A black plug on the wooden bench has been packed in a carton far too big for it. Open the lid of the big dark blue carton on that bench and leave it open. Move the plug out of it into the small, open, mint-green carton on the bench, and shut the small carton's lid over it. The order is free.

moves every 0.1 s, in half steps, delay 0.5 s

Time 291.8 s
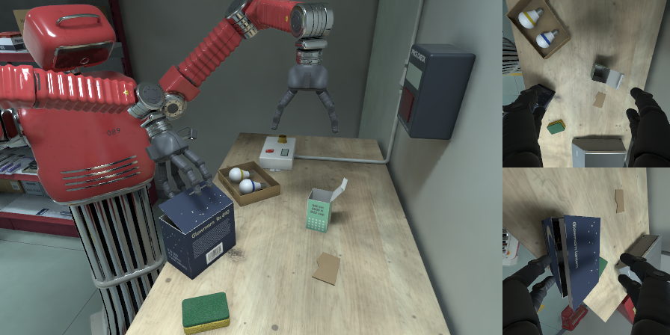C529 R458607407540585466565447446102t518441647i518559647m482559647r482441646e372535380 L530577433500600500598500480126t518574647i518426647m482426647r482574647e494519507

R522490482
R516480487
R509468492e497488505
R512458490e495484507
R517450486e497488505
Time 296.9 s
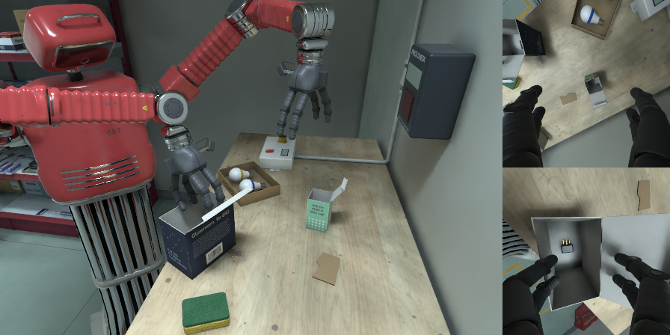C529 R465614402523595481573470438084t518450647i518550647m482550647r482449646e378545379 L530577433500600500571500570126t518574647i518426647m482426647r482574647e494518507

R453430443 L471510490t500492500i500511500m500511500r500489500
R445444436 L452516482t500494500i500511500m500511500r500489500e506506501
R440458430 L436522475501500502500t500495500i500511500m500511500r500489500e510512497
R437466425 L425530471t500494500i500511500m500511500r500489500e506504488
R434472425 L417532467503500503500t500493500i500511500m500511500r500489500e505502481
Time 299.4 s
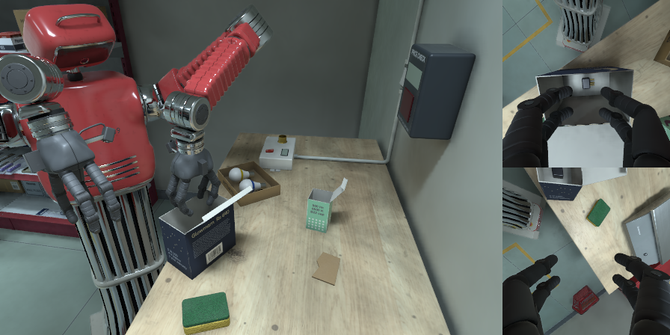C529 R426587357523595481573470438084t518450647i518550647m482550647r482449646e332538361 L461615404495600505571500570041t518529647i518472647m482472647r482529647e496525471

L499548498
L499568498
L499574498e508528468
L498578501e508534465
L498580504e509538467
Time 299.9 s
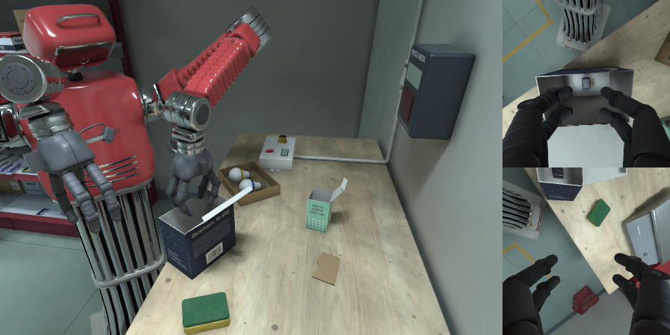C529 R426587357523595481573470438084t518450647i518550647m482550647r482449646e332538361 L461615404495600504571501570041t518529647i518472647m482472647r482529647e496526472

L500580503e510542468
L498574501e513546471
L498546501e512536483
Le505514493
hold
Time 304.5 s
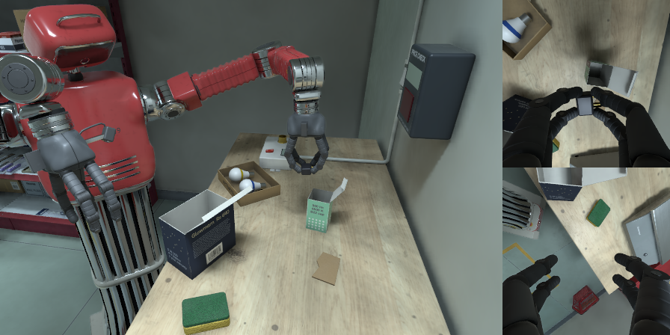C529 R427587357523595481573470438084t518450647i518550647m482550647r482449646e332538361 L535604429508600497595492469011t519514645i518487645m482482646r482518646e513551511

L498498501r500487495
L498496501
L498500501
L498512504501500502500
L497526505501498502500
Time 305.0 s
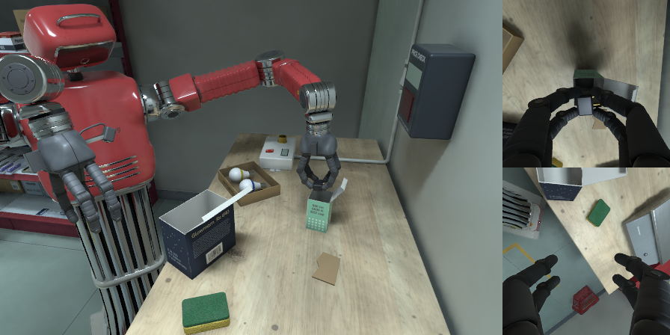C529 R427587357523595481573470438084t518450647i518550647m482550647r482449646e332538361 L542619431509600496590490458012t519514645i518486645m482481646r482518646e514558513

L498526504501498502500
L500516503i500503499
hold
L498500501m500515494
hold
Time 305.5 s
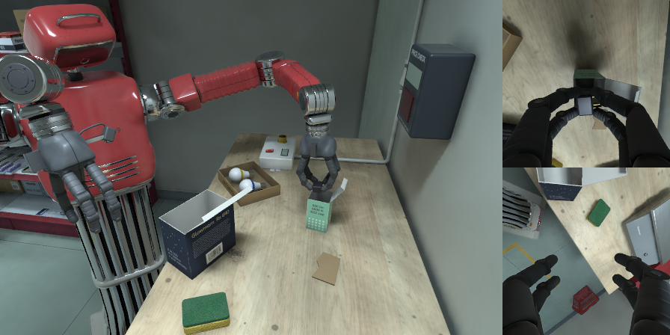C529 R426587357523595481573470438084t518450647i518550647m482550647r482449646e332538361 L542620432509600496590490458012t519514645i518486645m482481646r482518646e514559513

hold
L498494501t500498499i500502499m500511496r500490496
L497490503t500499500i500501500m500504499r500497499
L497480503t500501500i500499500m500499500r500501500
L497468503
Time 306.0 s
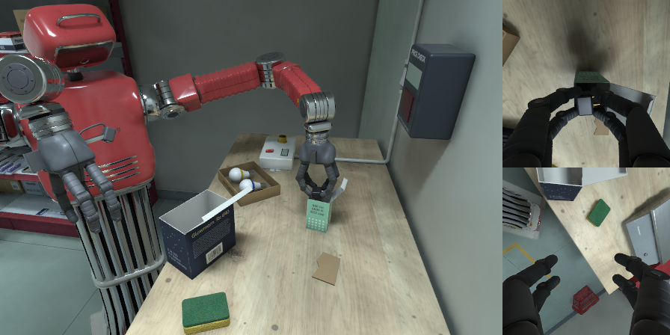C529 R426587357523595481573470438084t518450647i518550647m482550647r482449646e332538361 L542625432508600497591491459012t519514645i518486645m482481646r482518646e514559513

L500456500t500501500i500499500m500499500
L502446499t500501500i500499500m500499500r500501500
L503446500t500503500i500496500m500497500r500503500
L504450499500500503500t500508501i500491501m500493500r500507500
L509460498t500512501i500488501m500491500r500509500
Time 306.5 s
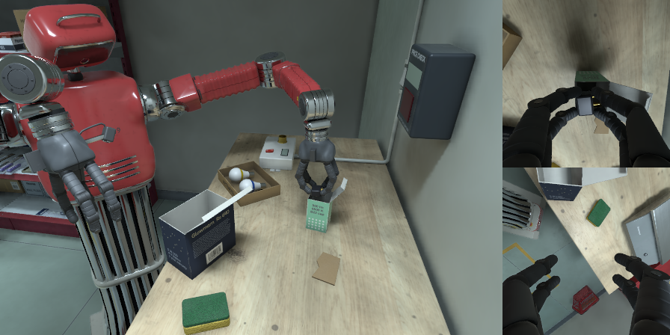C529 R427587357523595481573470438084t518450647i518550647m482550647r482449646e332538361 L541623432508600497591491459014t519515646i518485645m482480646r482520646e514559513

L512470496503500503500t500514501i500486501m500489500r500511500
L519480492503500503500t500514500i500487500m500488500r500512500
L525488490502500506500t500513500i500487500m500488500r500512500e503496472
L528496490502500506500t500512500i500487500m500488500r500512500e503496469
L528506490503500507500t500511500i500487500m500488500r500512500
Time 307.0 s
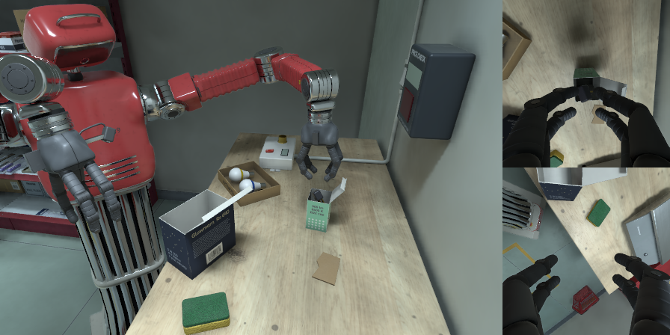C529 R426587357523595481573470438084t518450647i518550647m482550647r482449646e332538361 L542610432507600496591492459025t519520646i518479646m482475646r482524646e513555512

L524518491502500506500t500511500i500488500m500488500r500512500
L519536495t500511500i500488500m500488500r500512500
L512558498501500502500t500512500i500488500m500488500r500512500
L503572500t500512500i500488500m500488500r500512500
L498574501t500512500i500488500m500488500r500512500
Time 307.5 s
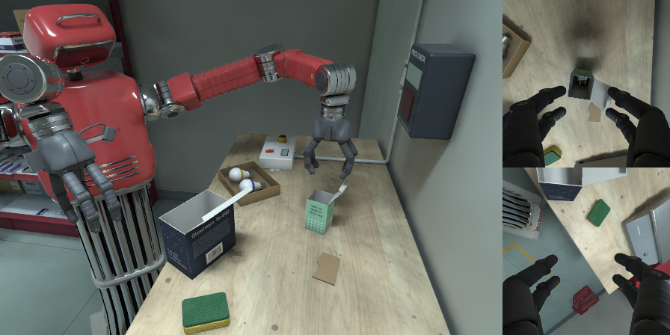C529 R427587357523595481573470438084t518450647i518550647m482550647r482449646e332538361 L548607429503600499591497459065t519541647i518460646m482458647r482541647e514552506

L498562501t500511500i500488500m500488500r500512500
L500536503t500509501i500488500m500488500r500511500
Lt500506501i500491500r500508500
Lt500505500
Lr500501500
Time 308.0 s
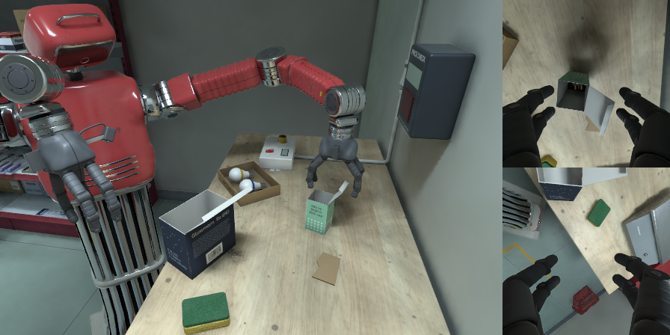C529 R427587357523595481573470438084t518450647i518550647m482550647r482449646e332538361 L551621428500600501591501459101t519559647i518442647m482440647r482559647e514554501

Lm500501500
hold
L497496497500506500500t500495500i500503500m500503500r500497500e502508499
L497496490500516500500t500492500i500507500m500506500r500494500
L494496489497520497500t500489500i500510500m500509500r500491500
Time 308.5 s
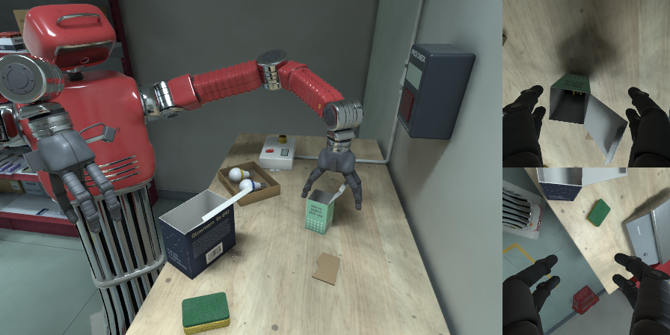C529 R426587357523595481573470438084t518450647i518550647m482550647r482449646e332538361 L551628428500600500591500459126t519572647i518427647m482426647r482573647e515556501

L488490494494520489500t500491500i500510500m500510500r500490500
L484486505489516480500t500493499i500510499m500510499r500490499
L482480512482510471500t500495499i500511499m500510499r500490499
L479480515478504469500t500495500i500511500m500510500r500490500
L479482515479502471500t500494500i500511500m500511500r500489500
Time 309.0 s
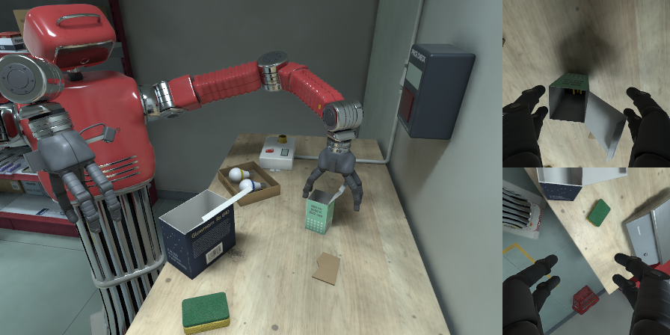C529 R427587357523595481573470438084t518450647i518550647m482550647r482449646e332538361 L551628427500600500588500453118t519566647i518432647m482432647r482568647e515557500

L482488512484500477500t500493500i500511500m500511500r500489500
L485494510491500486500t500493500i500512500m500512500r500488500
L486500509497500497500t500492500i500512500m500512500r500489500
L488502507503500503500t500492500i500512500m500512500r500488500
L489504509506500508500t500492500i500510500m500511500r500489500
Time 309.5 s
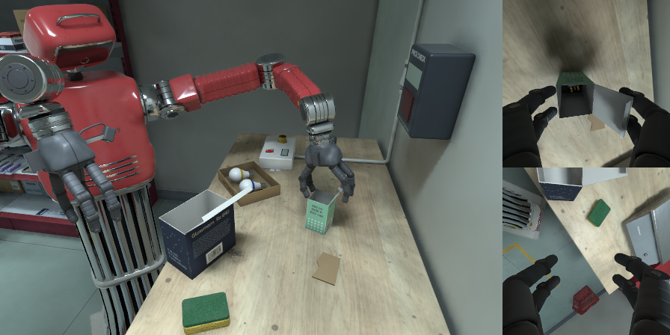C529 R426587357523595481573470438084t518450647i518550647m482550647r482449646e332538361 L547624428521597486580475446091t519556647i518448646m482447647r482553647e514560513

L489504509506500508500t500492500i500505500m500505500r500495500
L491504508503500507500t500491500i500504500m500504500r500496500
L492502506t500490500i500502500
L497500505505500506500t500498500i500506499m500506499r500494499
L495498504509500511500t500499500i500501500m500501500r500499500
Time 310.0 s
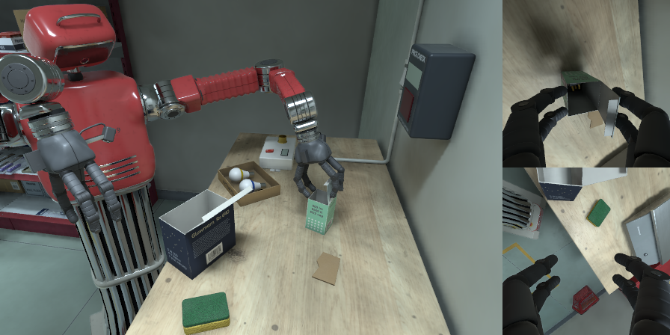C529 R427587357523595481573470438084t518450647i518550647m482550647r482449646e332538361 L544624430527594482578467447063t519544647i518465647m482464647r482536647e513566521

L497498503510500515500t500498500
L497500503510500515500t500496500i500502500m500503500r500497500
L489496509512500518500t500493499i500508498m500509498r500491498
L477486516519500526500t500499500i500499500m500499500r500501500
L474486516516500523500
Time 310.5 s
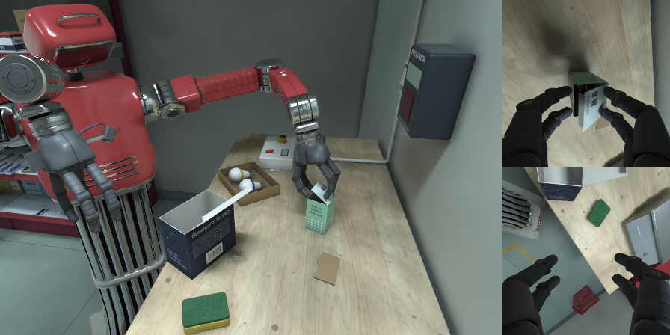C529 R426587357523595481573470438084t518450647i518550647m482550647r482449646e332538361 L542625431521597486580475446045t519533647i518472646m482471646r482529646e513565521

L483498511509500514500
L492508506
L498506504r500501500
hold
hold
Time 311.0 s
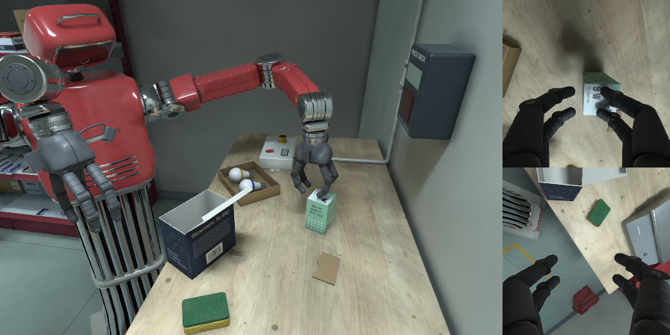C529 R426587357523595481573470438084t518450647i518550647m482550647r482449646e332538361 L539624434503600498583496444038t519529646i518474646m482474646r482526646e514560514

L500486500t500504500i500496500m500496500r500504500
L500468500t500508500i500492500m500493500r500509500e500500500
L491444505t500510500i500489500m500490500r500511500
L479430515t500511500i500488500m500488500r500511500
L468420521t500511500i500488500m500488500r500511500
L462418523m500491500
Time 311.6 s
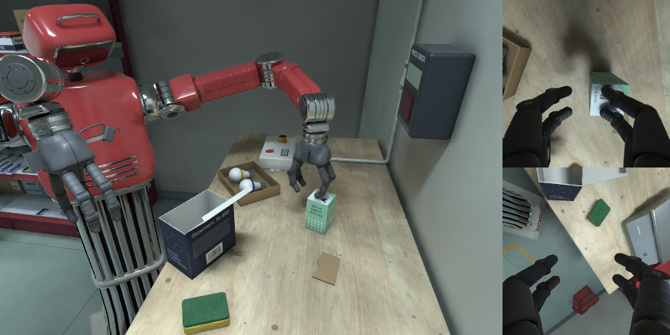C529 R426587357523595481573470438084t518450647i518550647m482550647r482449646e332538361 L537625435500600500583500444043t519530647i518471646m482470646r482530646e514559513

L459422523
L461426524
L474452519
Li500499500
L498498501
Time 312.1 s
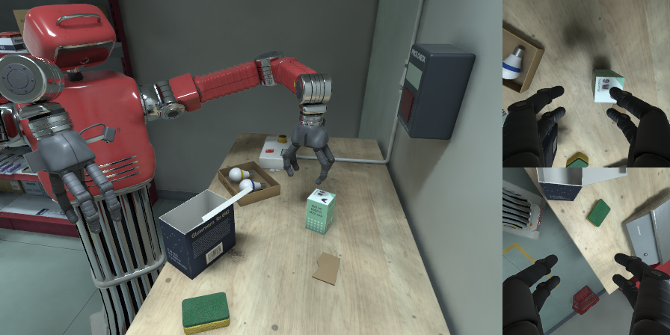C529 R427587357523595481573470438084t518450647i518550647m482550647r482449646e332538361 L533612437500600500583500444070t519544647i518457646m482457647r482543646e513558516

hold
hold
hold
hold
hold
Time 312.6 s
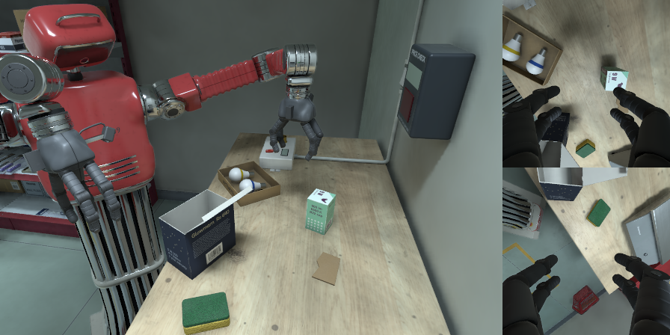C529 R426587357523595481573470438084t518450647i518550647m482550647r482449646e332538361 L526598441500600500583500444079t519548647i518453646m482452647r482547646e512557520

hold
hold
hold
hold
hold
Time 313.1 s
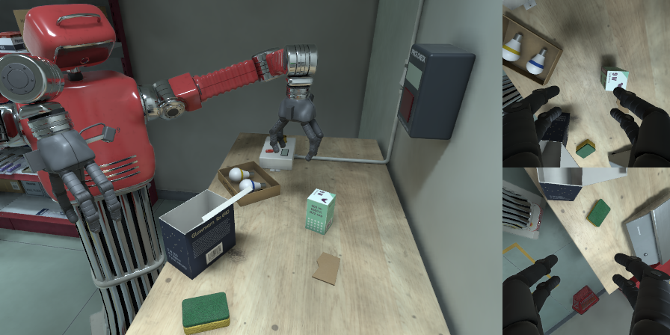C529 R426587357523595481573470438084t518450647i518550647m482550647r482449646e332538361 L526598441500600500583500444079t519548647i518452646m482452647r482547646e512557520

hold
hold
hold
hold
hold
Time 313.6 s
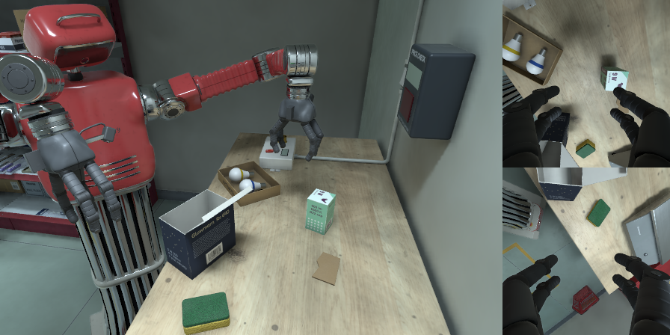C529 R426587357523595481573470438084t518450647i518550647m482550647r482449646e332538361 L526598441500600500583500444079t519548647i518452646m482452647r482547646e512557520

done
